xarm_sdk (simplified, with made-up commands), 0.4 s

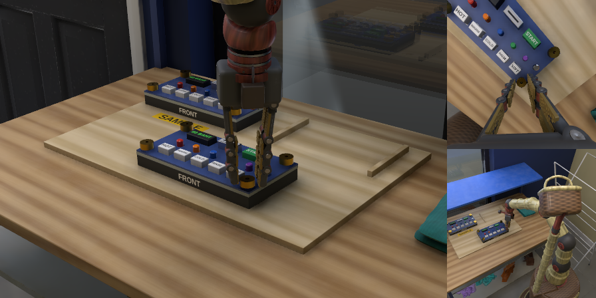R 576 238 75, 1 7 -100, 89 -45 -3, 29. Base. Camera -5 -603 589, 49 76 -42, 83 -55 -3
arm.set_servo_cartesian([575.9, 238.2, 75.2, -178.6, -3.9, 63.1])
arm.set_gripper_position(188)
base.move(0.0, 0.0, 0.0)

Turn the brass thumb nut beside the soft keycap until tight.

arm.set_servo_cartesian([576.0, 237.9, 89.9, -178.6, -3.9, 63.1])
base.move(0.0, 0.1, 0.0)
